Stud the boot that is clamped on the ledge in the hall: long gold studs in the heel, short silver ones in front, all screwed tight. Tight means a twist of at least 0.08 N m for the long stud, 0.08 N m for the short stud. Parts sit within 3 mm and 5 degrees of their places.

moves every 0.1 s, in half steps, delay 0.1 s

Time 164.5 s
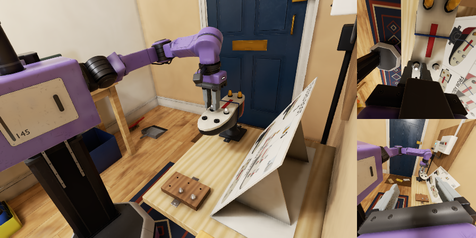C530 R411531326566516573572459444094e291536288 L518585409500600501587501450024e475545480

L500502500500368500500
L500502500500368500500
L500502500500368500500
L500502498500368500500
L500502500500370500500
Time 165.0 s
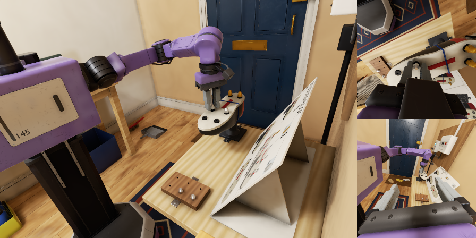C530 R411531326566516573572459444094e291536288 L517585409499600500587501550024e475545480

L500502500500370500500
L500502500500368500500
L500502500500368500500
L500504500500368500500
L500504500500368500500
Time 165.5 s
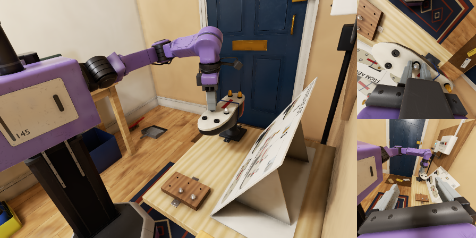C530 R411531326566516573572459444094e291536288 L518585409500600499501501600024e475545480

L500502500500368500500
L500502500500370500500
L500502500500388500500
L500502500500410500500
L500502500500444500500
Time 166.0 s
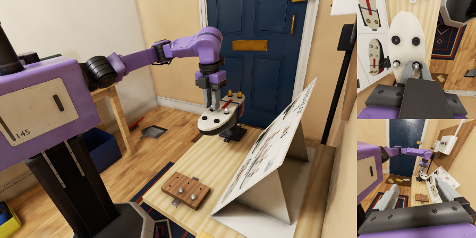C530 R411531326566516573572459444094e291536288 L518585409501600499421501561024e475545480

hold
hold
L500502498500500502486
hold
hold
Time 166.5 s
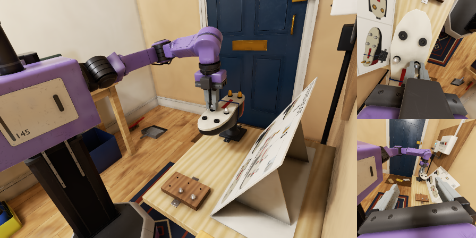C530 R411531326566516573572459444094e292536288 L518585409500600499414500551014e475545480

hold
L500502500500502500500
L500502500500522500500
L500502500500548500500
L500502500500582500500
L500502498500608498500
